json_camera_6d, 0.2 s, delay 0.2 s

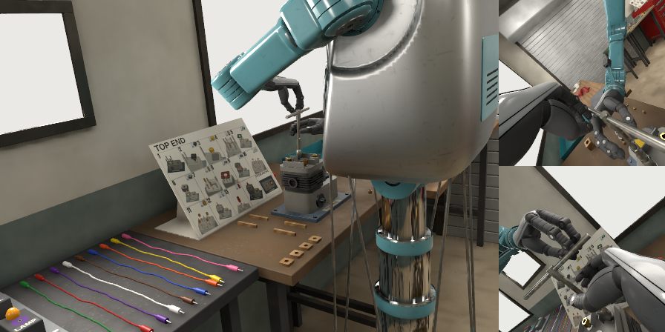R 148 -108 1306, -75 25 -61, -65 -13 75, 24, tips 15 27 125, 21 66 125, 5 66 125. L 144 -172 1330, 37 82 44, -71 55 -43, 4, tips 16 -37 124, 24 -56 126, 6 -56 125. Base. Camera 498, -10 -96 -26
{"right": {"position": [0.148, -0.108, 1.306], "rotation": [-0.105, -0.960, -0.259, -0.649, -0.131, 0.750], "gripper": 0.024, "thumb": [0.015, 0.027, 0.125], "index": [0.021, 0.066, 0.125], "middle": [0.005, 0.066, 0.125]}, "left": {"position": [0.144, -0.172, 1.330], "rotation": [0.597, 0.149, -0.788, -0.712, 0.552, -0.435], "gripper": 0.004, "thumb": [0.016, -0.037, 0.124], "index": [0.024, -0.056, 0.126], "middle": [0.006, -0.056, 0.125]}, "base": [0.000, 0.000, 0.000]}

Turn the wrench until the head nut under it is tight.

{"right": {"position": [0.148, -0.108, 1.306], "rotation": [-0.105, -0.960, -0.259, -0.649, -0.131, 0.749], "gripper": 0.024, "thumb": [0.015, 0.027, 0.125], "index": [0.021, 0.066, 0.125], "middle": [0.005, 0.066, 0.125]}, "left": {"position": [0.176, -0.157, 1.265], "rotation": [0.598, 0.150, -0.787, -0.710, 0.555, -0.434], "gripper": 0.004, "thumb": [0.016, -0.037, 0.124], "index": [0.024, -0.056, 0.125], "middle": [0.006, -0.057, 0.126]}, "base": [0.000, 0.000, 0.000]}
